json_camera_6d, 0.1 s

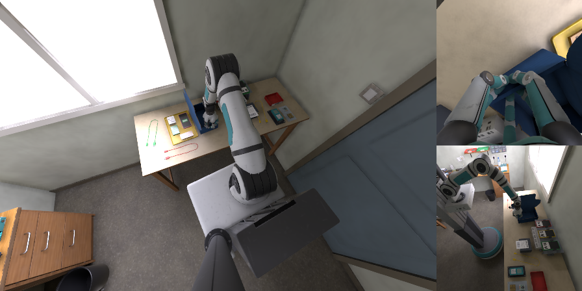R -53 -153 1100, 0 46 89, -42 -80 42, 16, tips 0 -13 145, 13 -7 146, 9 15 147, -9 15 146, -14 -7 145. Base. Camera 1824, 0 -46 -89
{"arm": {"position": [-0.053, -0.153, 1.100], "rotation": [-0.907, 0.375, -0.192, -0.422, -0.804, 0.420], "gripper": 0.016, "thumb": [0.000, -0.013, 0.145], "index": [0.013, -0.007, 0.146], "middle": [0.009, 0.015, 0.147], "ring": [-0.009, 0.015, 0.146], "little": [-0.014, -0.007, 0.145]}, "base": [0.000, 0.000, 0.000]}

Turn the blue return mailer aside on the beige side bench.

{"arm": {"position": [-0.061, -0.171, 1.109], "rotation": [-0.910, 0.368, -0.188, -0.414, -0.807, 0.422], "gripper": 0.001, "thumb": [0.000, -0.013, 0.145], "index": [0.011, -0.003, 0.144], "middle": [0.008, 0.011, 0.145], "ring": [-0.007, 0.011, 0.145], "little": [-0.012, -0.004, 0.144]}, "base": [0.000, 0.000, 0.000]}
